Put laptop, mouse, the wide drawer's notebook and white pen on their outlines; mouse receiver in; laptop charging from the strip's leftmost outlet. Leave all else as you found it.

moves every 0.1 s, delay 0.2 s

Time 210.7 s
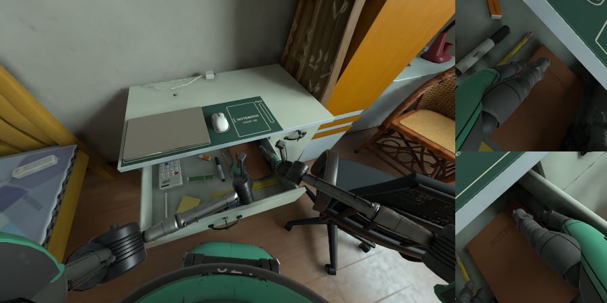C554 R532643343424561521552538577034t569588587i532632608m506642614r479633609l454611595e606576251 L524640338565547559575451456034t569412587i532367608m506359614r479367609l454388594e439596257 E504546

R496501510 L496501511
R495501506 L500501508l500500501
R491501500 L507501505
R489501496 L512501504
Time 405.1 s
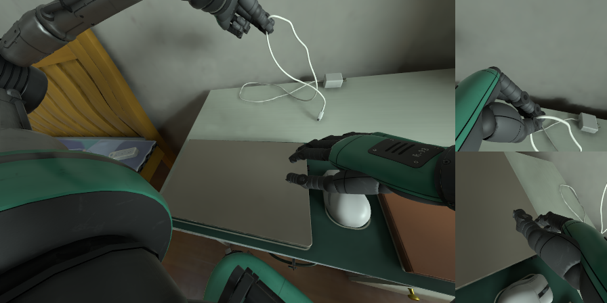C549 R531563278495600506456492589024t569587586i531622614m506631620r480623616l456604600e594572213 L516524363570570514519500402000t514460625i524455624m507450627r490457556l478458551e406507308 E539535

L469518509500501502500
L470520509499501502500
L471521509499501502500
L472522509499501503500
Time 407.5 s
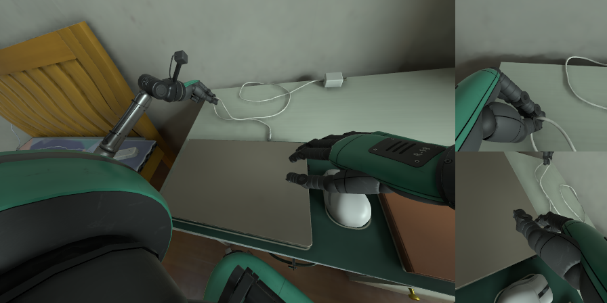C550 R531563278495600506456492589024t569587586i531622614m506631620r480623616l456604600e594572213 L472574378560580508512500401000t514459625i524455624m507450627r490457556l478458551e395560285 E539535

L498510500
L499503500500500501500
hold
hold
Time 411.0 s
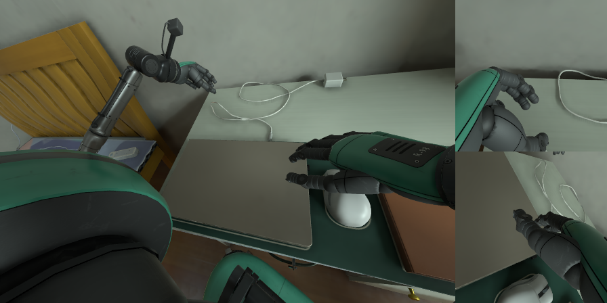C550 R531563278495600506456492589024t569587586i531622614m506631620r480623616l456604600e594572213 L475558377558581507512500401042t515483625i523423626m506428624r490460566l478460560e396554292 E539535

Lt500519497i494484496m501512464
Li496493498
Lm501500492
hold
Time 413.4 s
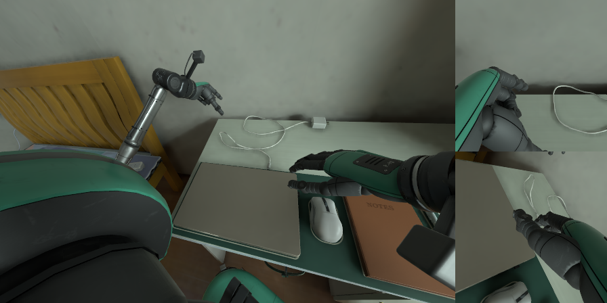C545 R539570287496600507457492590024t569587586i531622614m506631620r480623616l456604600e600571211 L485567386557582503501503400066t515508624i515398625m506456574r490460566l478460560e412571301 E539535

L502507490505518504500t500490495i500511493
L502507490505518504500t500491489i500512486
L502508491505518504500t501489484i501511484
L503508491506518505500t501490487i501510489
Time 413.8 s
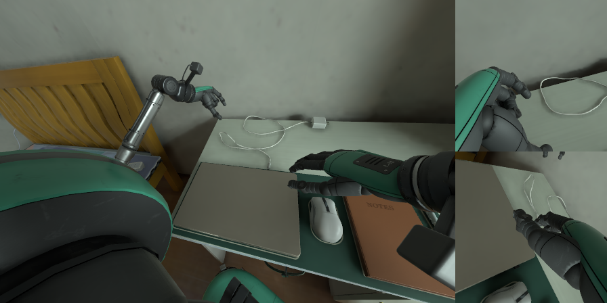C545 R539570287496600507457492590024t569587586i531622614m506631620r480623616l456604600e600571211 L486571382551586495475510404041t515492620i515416619m506456574r490460566l478460560e411572300 E539535

L502507490506518505500t501489492i501510495
L502507490505518505500t501490497i501510499
L502508490505519504500t501489499i501505500
L503508490505519504500i501505500
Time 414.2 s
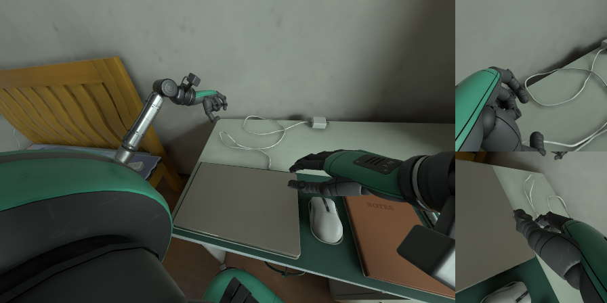C545 R539570287496600507457492590024t569587586i531622614m506631620r480623616l456604600e600571211 L487574378542590491450514414021t517479607i517429608m506456574r490460566l478460560e410571299 E539535

L502508490505518504500t499504499i500502499
L502508490506518505500t500503499i501505498m500500498r500500498l501500498
L502509490506518505500t500501500i500502500m500501500r500500501l501500500
L502509490505518505500r500500501
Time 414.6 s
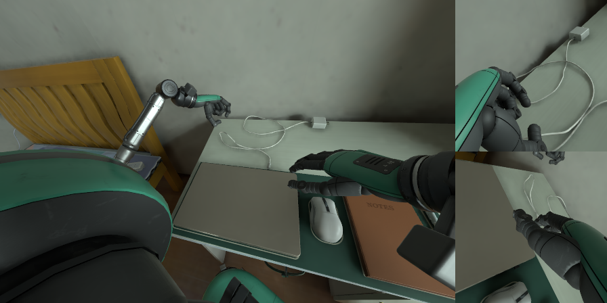C545 R539570287496600507457492590024t569587586i531622614m506631620r480623616l456604600e600571211 L487578374533593488429516432017t517477606i518434607m506456574r490460565l479460559e410570300 E539535

L503510488505518504500t500496500m500500501
L503512487505518504500t500499500i500502500
L503513486505518504500t501496498i501505498m500500498r500500498l500500498
L502513487505518505500t500499500i500501500m500500501r500500499l500501500
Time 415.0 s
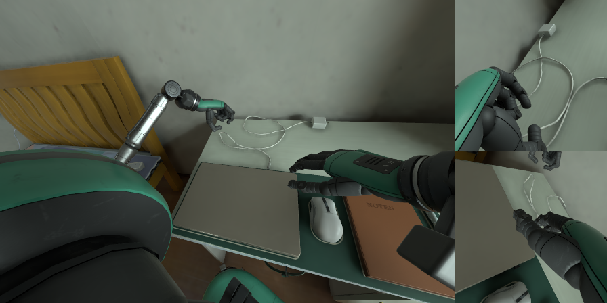C545 R539570287496600507457492590024t569587586i531622614m506631620r480623616l456604600e600571211 L488583369524596488413516454012t517473606i518435608m506457574r490460566l479460560e411570301 E539535

L503513487505518505500t500499500i499498500m500500501r500501500
L503514487505518505500t500500501i499497501r500500501l500500501
L503514487505518504500
L502513487505518504500
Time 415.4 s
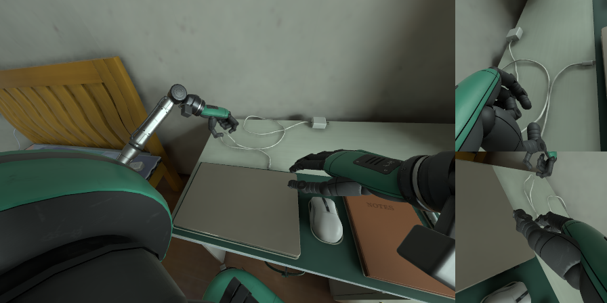C545 R539570287496600507457492590024t569587586i531622614m506631620r480623616l456604600e600571211 L489589364514599490403511479011t517472606i518435607m507457574r490460566l479461560e411569302 E539535

L502513487506518504500
L503513486506518505500
L503514486505518505500
L502513488505517504500
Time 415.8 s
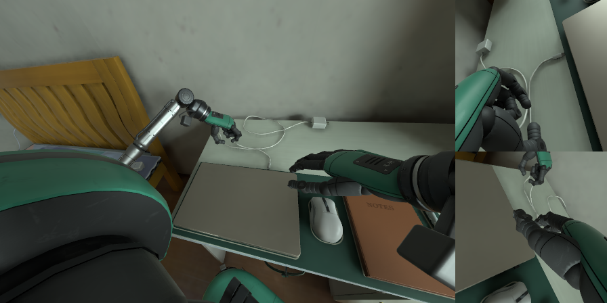C545 R539570287496600507457492590024t569587586i531622614m506631620r480623616l456604600e600571211 L490595359505600496400505506011t517471606i517435608m507456574r490460566l479461560e412569303 E539535

L501508492503511503500
hold
hold
hold
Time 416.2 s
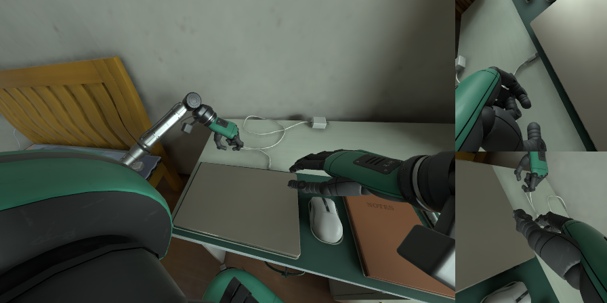C545 R539570287496600507457492590024t569587586i531622614m506631620r480623616l456604600e600571211 L490598355500600501402500522011t517471606i517435608m507456574r490460566l479461560e412568304 E539535

B501496498
L500500500 B505484493
B510469485
B513456479
B514451477
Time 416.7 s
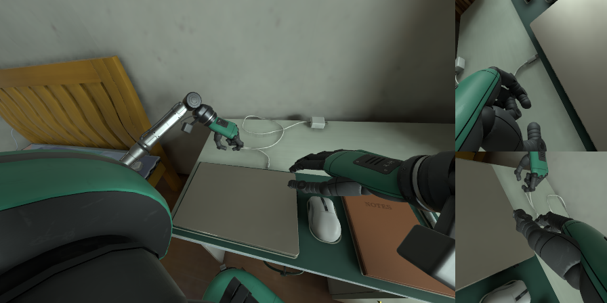C545 R540570287496600506457493590024t569587586i531622614m506631620r480623616l456604600e604571209 L491599355501600500402501522011t517471606i517435608m507456574r490460566l479461560e417568303 E539535

B513455479
B510467485
B505484492
hold
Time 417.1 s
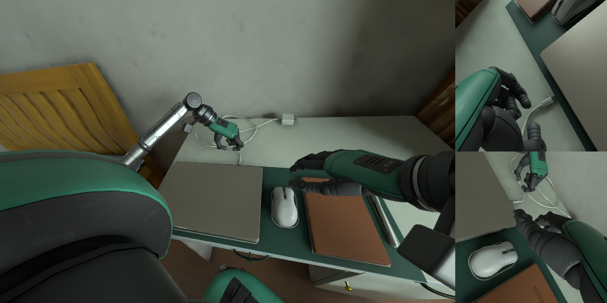C544 R539570287495600507458492590024t569587586i531622614m506631620r480623616l456604600e600571210 L490598356500600501402500522011t517471606i517435608m507456574r490460566l479461560e412568305 E539535

hold
hold
hold
hold
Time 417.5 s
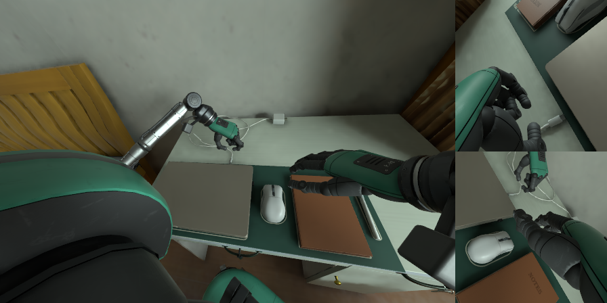C545 R539570287496600507457492590024t569587586i531622614m506631620r480623616l456604600e601571211 L490599355500600500402500522011t517471606i517435608m507456574r490460566l479461560e413568304 E539535

hold
hold
hold
hold
